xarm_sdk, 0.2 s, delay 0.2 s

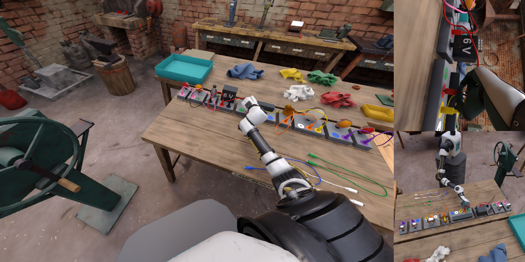R 538 -600 868, 25 -78 -57, 97 18 18, 0, tips 17 37 105, 19 55 108, 7 44 67, -10 40 60, -21 40 54. Base. Camera 96 -34 1391, 57 -27 -77, -39 -92 3
arm.set_servo_cartesian([537.8, -600.3, 867.5, 162.2, 53.2, 86.1])
arm.set_gripper_position(0)
arm.move_thumb(16.6, 37.4, 105.0)
arm.move_index(18.6, 55.3, 107.9)
arm.move_middle(6.6, 43.9, 67.2)
arm.move_ring(-10.0, 39.9, 60.1)
arm.move_little(-21.1, 40.5, 53.9)
base.move(0.0, 0.0, 0.0)

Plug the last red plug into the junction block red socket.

arm.set_servo_cartesian([533.3, -602.8, 848.8, 163.2, 52.9, 86.3])
arm.move_thumb(18.5, 44.5, 101.9)
arm.move_index(20.6, 45.5, 102.8)
arm.move_middle(6.6, 43.9, 63.2)
arm.move_ring(-9.9, 41.5, 56.6)
arm.move_little(-21.4, 41.4, 51.3)
base.move(0.0, 0.1, 0.0)
